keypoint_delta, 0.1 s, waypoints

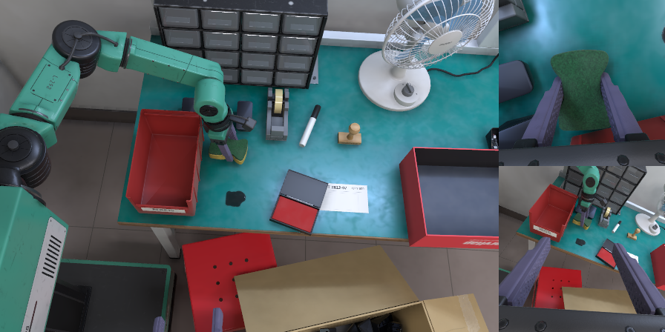R -72 692 52, 0 46 89, 96 -24 12, 80. L -18 1049 515, 21 98 -5, -24 0 -97, 44. Camera 1819, 3 91 41, 100 -3 0

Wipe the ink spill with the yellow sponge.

R500500500501500500501500500 L500480478506500507494500501
